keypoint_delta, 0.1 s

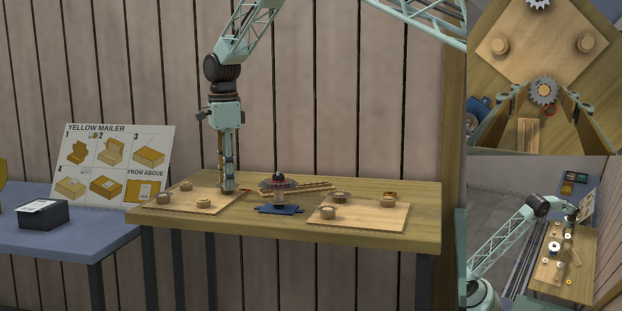R -35 410 1569, 0 100 0, -18 0 98, 71. Base. Camera 463, -1 21 98, 100 4 0

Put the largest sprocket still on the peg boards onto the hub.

R502470497499500509502500492 B500500500
